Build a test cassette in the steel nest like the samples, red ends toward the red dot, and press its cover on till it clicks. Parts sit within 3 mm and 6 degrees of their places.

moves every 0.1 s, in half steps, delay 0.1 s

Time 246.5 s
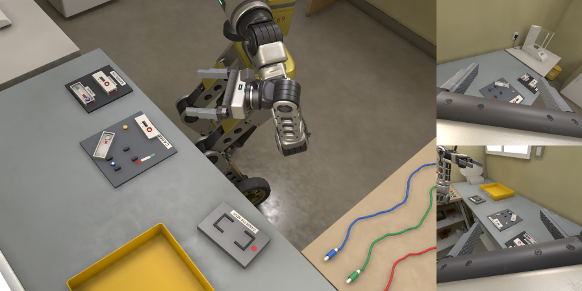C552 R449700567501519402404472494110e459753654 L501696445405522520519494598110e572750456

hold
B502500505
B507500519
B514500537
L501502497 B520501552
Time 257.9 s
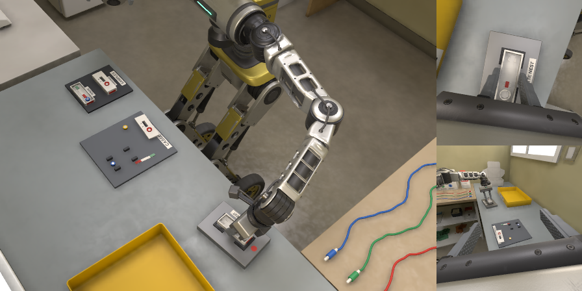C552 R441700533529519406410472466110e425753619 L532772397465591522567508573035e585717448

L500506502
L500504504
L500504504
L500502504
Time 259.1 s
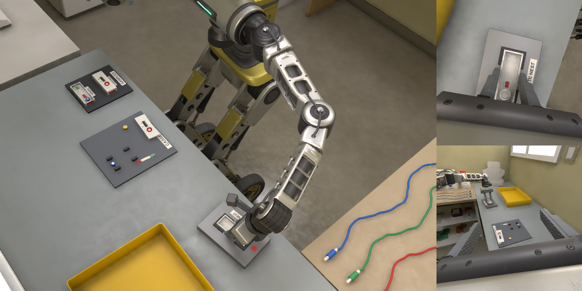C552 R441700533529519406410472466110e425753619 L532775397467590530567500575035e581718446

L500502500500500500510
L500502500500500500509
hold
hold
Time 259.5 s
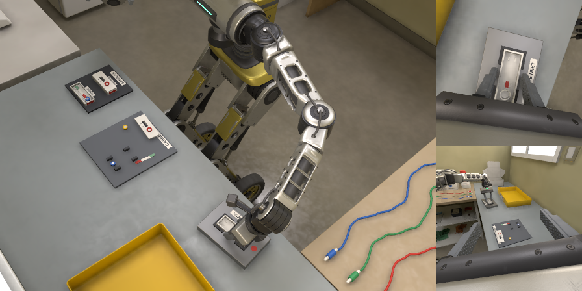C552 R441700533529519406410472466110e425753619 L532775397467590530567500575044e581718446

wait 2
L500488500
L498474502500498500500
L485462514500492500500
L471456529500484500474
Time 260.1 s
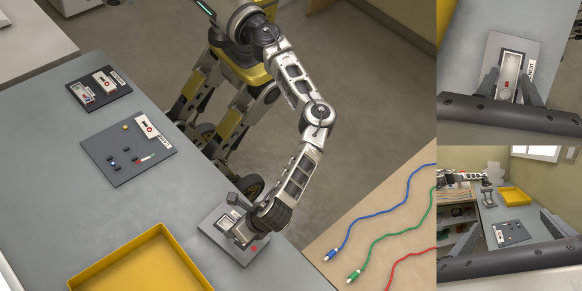C552 R441700533529519406410472466110e425753619 L532773397467590529566500575044e581717446

L451460547500474500500
L436468563500464498500
L429476570500458498500
L427482570500454500500
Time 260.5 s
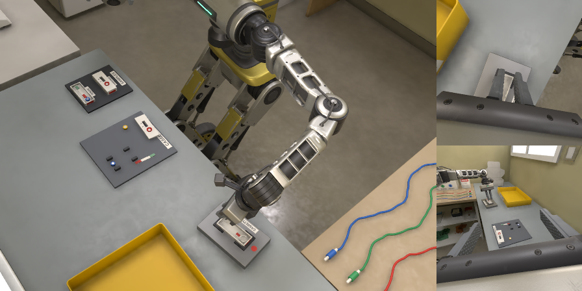C552 R441700533529519406410472466110e425753619 L522764407463590522551500586018e589715450

L427490570500452500500
L429494572500450500500
L429496572502448500500
L429498570502448500500
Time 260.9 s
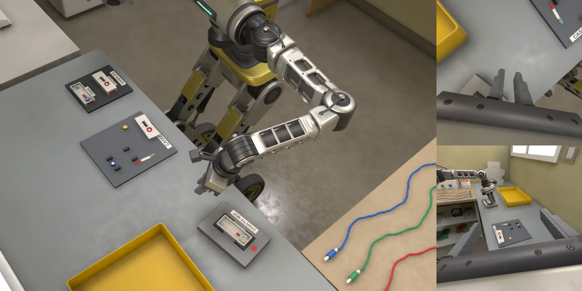C552 R441700533529519406410472466110e425753619 L506762422458591507518501598018e593713452

L427504570502450498500
L429506572502450498500
L431508571502450500500e432512467
L433512569500452500500e412508467
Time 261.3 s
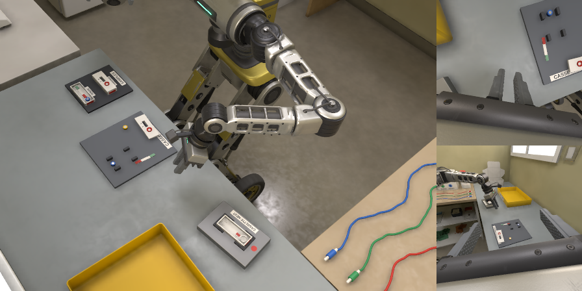C552 R441700533529519406410472466110e425753619 L491762437460591492480501598018e585716448

L433520567500456500500e400514470
L436528565502460500500
L451536553502472500500
L467540536502482500500
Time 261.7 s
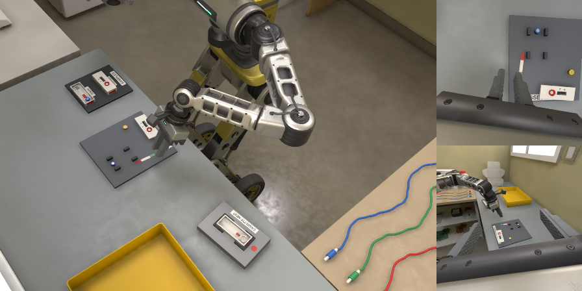C552 R440700533529519406410472466110e425753619 L476766452465591479450501587018e564719441

L484536518
L497528506
L500514500
hold
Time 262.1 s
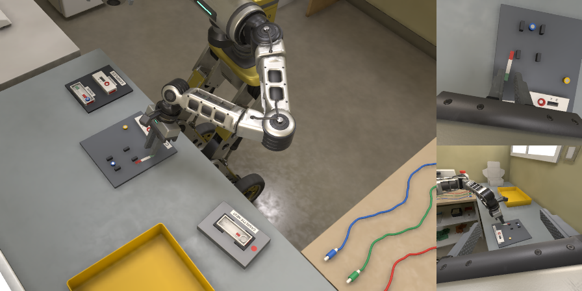C552 R441700533529519406410472466110e425753619 L472774457467591477443500582018e556723441

hold
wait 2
L502504498500502500500
L502508496500504500500
L502510498
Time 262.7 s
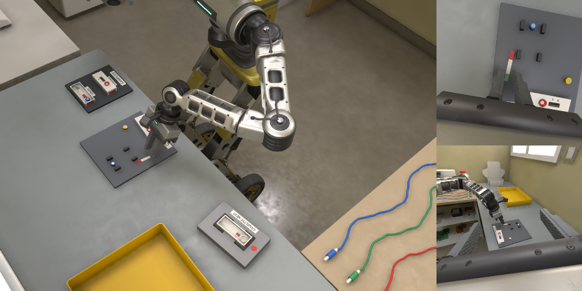C552 R441700533529519406410472466110e425753619 L472775457466591477444500583018e556723441

L500508500500502500500
L500514500
L500520500
L500514500
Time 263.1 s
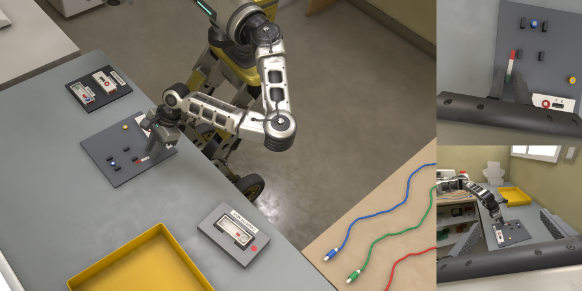C552 R441700533529519406410472466110e425753619 L472777457466591478445500584018e557724441

hold
hold
L500500500500500500489
hold
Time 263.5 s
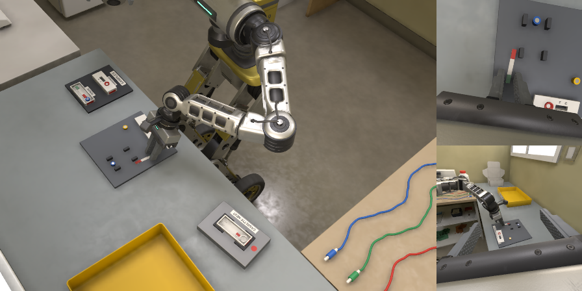C552 R441700533529519406410472466110e425753619 L472779457466591478445500584018e557725441

hold
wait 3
L500486500
L502470498500498500500
L509454489500488500500
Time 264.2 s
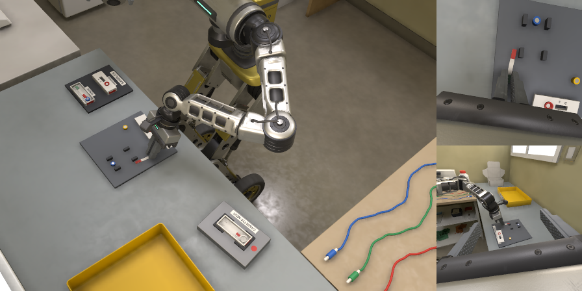C552 R441700533529519406410472466110e425753619 L472778457466591478445500584007e557725441

L522444478502474498500
L538444460502460496500
L553454444502452496500
L558466438504446498500
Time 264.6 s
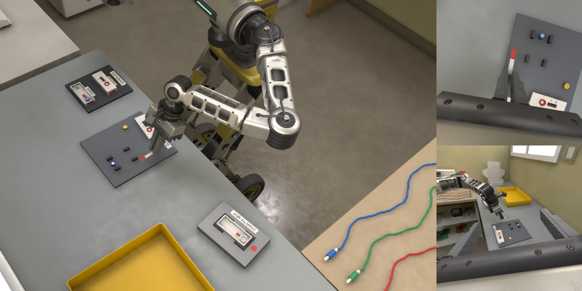C552 R440700533529519406410472466110e425753619 L477767452472592473431500573007e559720441

L558476440504444498500
L556484442504444498500e531486505
L557486444504446498500e531488505
L555490446504446498500e524488504
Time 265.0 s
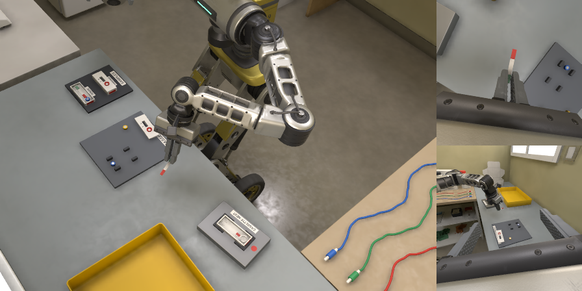C552 R440700533529519406410472466110e426753619 L489761439486593467408500539007e567717442

L555494446504446498500
L555496446504446500500
L555498448504446500500
L555502448506446499500
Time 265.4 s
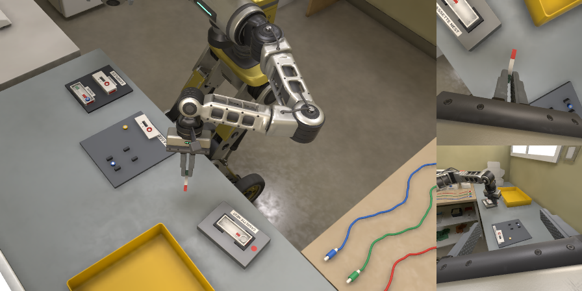C552 R441700533529519406410472466110e425753619 L501759427500594467400500499007e573716443

L555504446504446502500
L557506444504444502500
L557510444504446502500
L560518440504446502500
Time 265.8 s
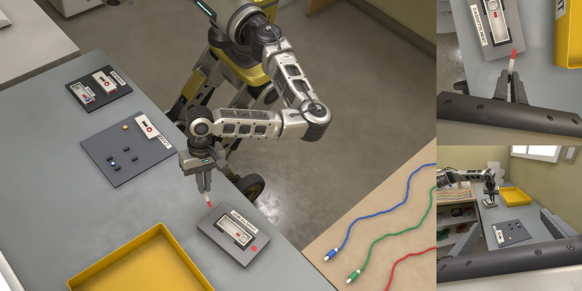C552 R441700533529519406410472466110e425753619 L514760415512596474409500458007e577716444

L560526440502448502500
L547534453500460502500
L533542468500476500500
L516536482500488500500
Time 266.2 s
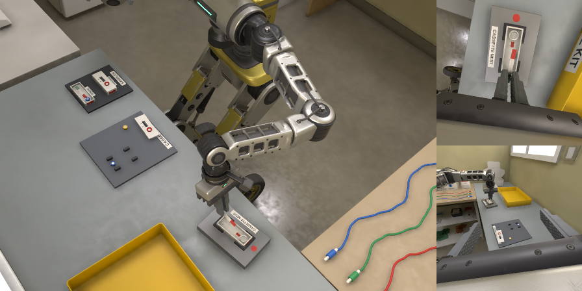C552 R441700533529519406410472466110e425753619 L526765403519596482431500428007e579716445

L505526493
L500512500
hold
hold
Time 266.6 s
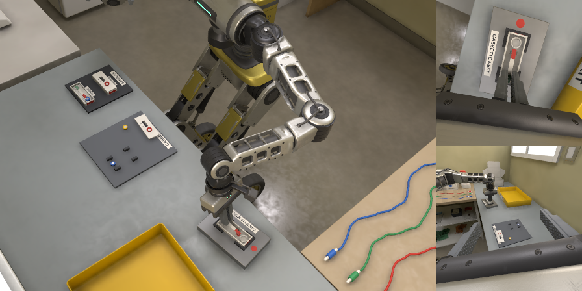C552 R441700533529519406410472466110e425753619 L528771401520596483435501424007e580717445

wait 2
L500506500
L500510500
L502510498
L502506498
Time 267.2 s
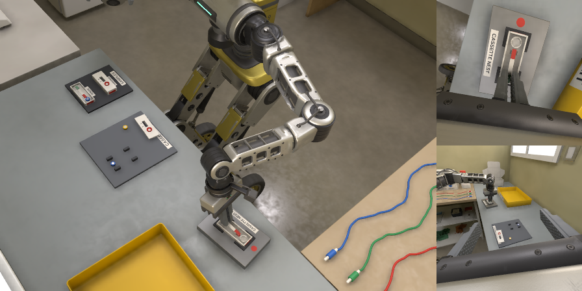C552 R441700533529519406410472466110e425753619 L528772401520596483435500424007e580718445

L502506498
hold
L502502500
L500502500
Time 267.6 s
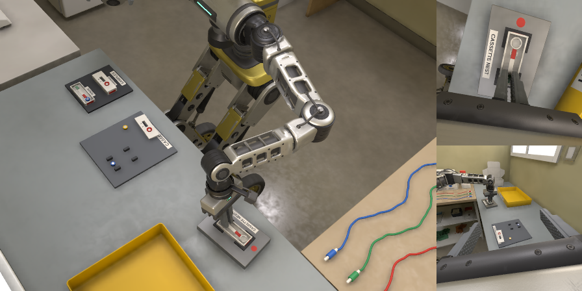C552 R441700533529519406410472466110e425753619 L528773400520596483435500424007e580718445

hold
hold
L500500500500500500506
hold
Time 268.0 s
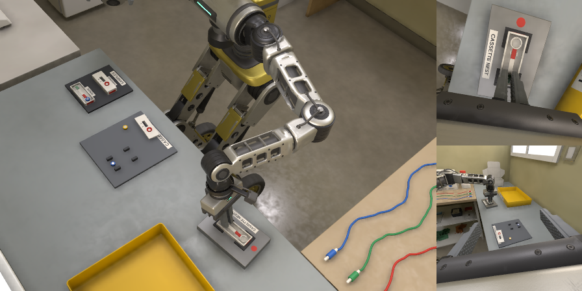C552 R441700533529519406410472466110e425753619 L528774400520596483435500424007e580718446

hold
hold
hold
hold
L500488500
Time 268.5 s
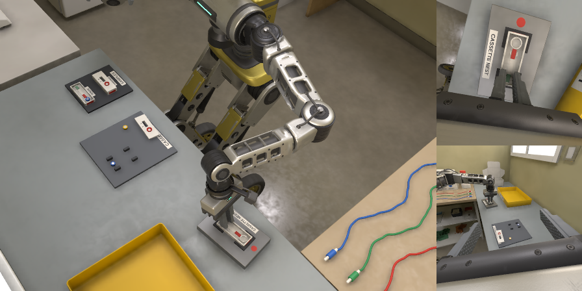C552 R441700533529519406410472466110e425753619 L528774400520596483435500424013e580718446

L498474502
L479462512498502500500
L458456524498504498511
L434460539498506496500
